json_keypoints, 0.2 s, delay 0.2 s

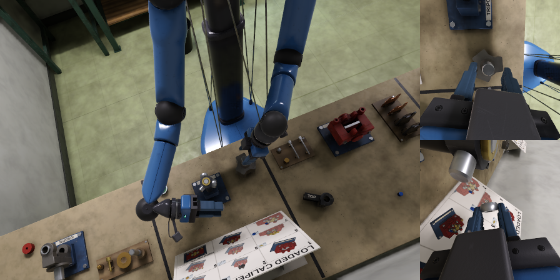R 582 -308 157, 33 91 -26, -21 34 92, 28. L 438 -148 138, -8 -35 -93, -98 21 0, 46. Base. Camera 757 -296 1071, -41 5 -91, 36 93 -11
{"right": {"points": [542.0, -416.9, 188.1, 586.8, -316.2, 134.8, 576.6, -299.8, 179.3]}, "left": {"points": [447.7, -105.3, 249.8, 406.5, -140.7, 137.9, 470.5, -154.7, 137.9]}, "base": [0.0, 0.0, 0.000]}

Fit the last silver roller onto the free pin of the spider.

{"right": {"points": [491.7, -472.8, 151.3, 537.0, -363.3, 130.4, 535.9, -360.8, 150.2]}, "left": {"points": [447.5, -105.2, 249.9, 406.3, -140.6, 138.0, 470.3, -154.6, 138.0]}, "base": [0.2, 0.1, 0.000]}
